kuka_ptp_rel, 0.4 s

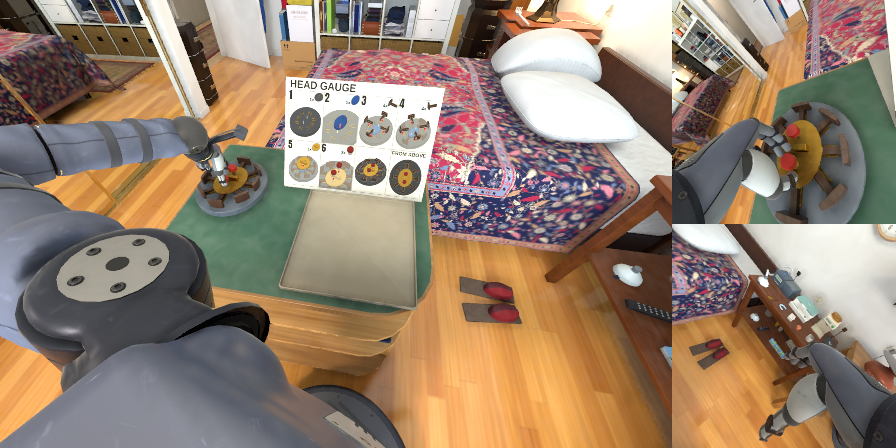R joints 113 43 -94 108 -107 103 -83, 539 -211 294, 0 0 -100, 80 -60 0, 96, tips 15 -12 123, 21 106 124, 4 106 125, -13 107 122, -28 104 102. L joints 74 108 -94 104 52 -55 76, 345 666 68, 0 -1 -100, -48 -88 0, 31, tips 15 -24 124, 23 -70 125, 6 -69 126, -10 -41 66, -21 -39 60. Torso joints 598. Base. Camera 108 50 555, 49 41 -77, 64 -77 0

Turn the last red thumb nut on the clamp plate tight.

R: PTP_REL {A1 0.05, A2 0.03, A3 0.03, A4 0.12, A5 0.03, A6 0.06, A7 0.07}
L: PTP_REL {A1 0.05, A2 -12.87, A3 3.74, A4 -8.59, A5 4.86, A6 -31.95, A7 36.93}
